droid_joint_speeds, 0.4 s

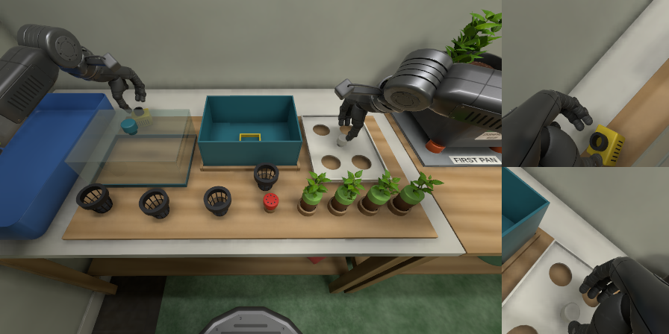R joints 112 54 -103 103 65 -63 58, 591 -249 863, 0 -1 -100, 100 -1 0, 40, tips 15 19 124, 21 74 126, 4 74 125, -12 75 122, -27 77 109. L joints 87 43 -59 63 71 -67 0, 698 335 865, 0 1 -100, -97 26 0, 40, tips 15 -20 124, 24 -74 125, 6 -75 126, -10 -40 66, -21 -39 59. Torso joints 168. Base. Head 0 41. Camera 169 0 1245, 61 0 -79, 0 -100 0

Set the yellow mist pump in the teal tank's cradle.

[0.00, 0.00, 0.00, 0.00, 0.00, 0.00, 0.00, 0.59, 0.000, 0.000, 0.000, 0.000, 0.000, 0.000, 0.000, 0.000, 0.000, 0.000, 0.000, 0.000, 0.000, 0.000, 0.000, -0.09, 0.00, 0.00, 0.00, -0.02, 0.08, 0.00, 0.72, 0.000, -0.013, 0.000, 0.000, 0.015, 0.000, 0.000, 0.017, -0.001, 0.000, 0.000, 0.000, 0.000, 0.000, 0.000, 0.000, 0.000, 0.000, 0.000, 0.00, 0.00]
